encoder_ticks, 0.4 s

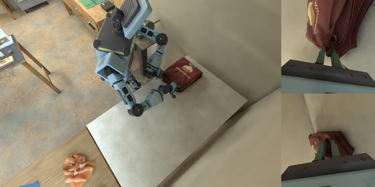R joints 53 43 -70 102 -160 31 -56, 531 -115 81, 68 50 -54, -36 -41 -84, 20. L joints 96 -15 -132 97 58 -106 78, 376 37 79, 65 54 -54, -36 -41 -84, 20. Torso joints 500. Base. Camera 373 -818 1215, -14 46 -88, 98 17 -7
2652,2532,1250,3213,228,2399,1406,20,3139,1876,546,3156,2710,842,2935,20,500,0,0,2048

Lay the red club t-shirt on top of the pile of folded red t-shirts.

2660,2564,1244,3247,247,2408,1399,20,3141,1866,563,3162,2725,830,2928,20,500,0,0,2048
